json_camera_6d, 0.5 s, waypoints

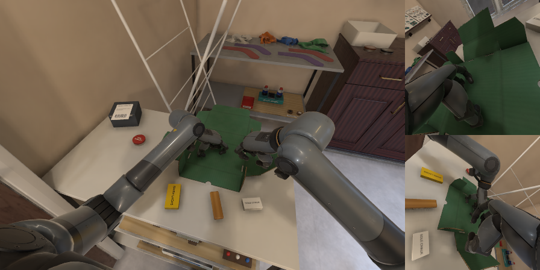R 156 80 559, 14 62 77, -74 -45 50, 10, tips 17 27 107, 26 64 108, 6 44 74, -13 40 66. L 39 78 743, 2 71 70, -95 22 -20, 34, tips 17 -11 111, 27 -81 113, 6 -44 75, -13 -40 67. Base. Head 17 45. Camera 1384, 0 -71 -70
{"right": {"position": [0.156, 0.080, 0.559], "rotation": [-0.659, 0.642, -0.391, -0.738, -0.452, 0.500], "gripper": 0.010, "thumb": [0.017, 0.027, 0.107], "index": [0.026, 0.064, 0.108], "middle": [0.006, 0.044, 0.074], "ring": [-0.013, 0.040, 0.066]}, "left": {"position": [0.039, 0.078, 0.743], "rotation": [0.303, 0.667, -0.680, -0.953, 0.225, -0.205], "gripper": 0.034, "thumb": [0.017, -0.011, 0.111], "index": [0.027, -0.081, 0.113], "middle": [0.006, -0.044, 0.075], "ring": [-0.013, -0.040, 0.067]}, "base": [0.000, 0.000, 0.000], "head": [0.299, 0.782]}

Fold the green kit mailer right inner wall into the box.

{"right": {"position": [0.138, 0.140, 0.593], "rotation": [-0.687, 0.623, -0.374, -0.722, -0.523, 0.453], "gripper": 0.008, "thumb": [0.017, 0.030, 0.107], "index": [0.026, 0.064, 0.108], "middle": [0.006, 0.044, 0.075], "ring": [-0.013, 0.040, 0.067]}, "left": {"position": [0.039, 0.090, 0.754], "rotation": [0.307, 0.665, -0.681, -0.952, 0.217, -0.217], "gripper": 0.036, "thumb": [0.018, -0.012, 0.112], "index": [0.028, -0.087, 0.115], "middle": [0.006, -0.044, 0.075], "ring": [-0.013, -0.040, 0.066]}, "base": [0.000, 0.000, 0.000], "head": [0.299, 0.782]}
